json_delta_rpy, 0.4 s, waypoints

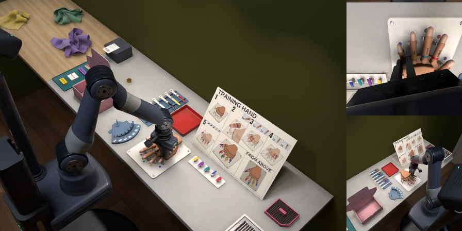R 412 -145 53, 0 -1 -100, -28 96 -1, 12. Base. Camera -288 -1006 1444, 46 52 -72, 75 -66 -1

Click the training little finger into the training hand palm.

{"arm": {"position": {"x": -0.6, "y": -0.3, "z": -16.8}, "rotation": {"roll": 0.0, "pitch": 0.0, "yaw": 0.5}, "grip": 0.00}, "base": {"forward": 0.0, "left": -0.1, "turn_left": 0.0}}
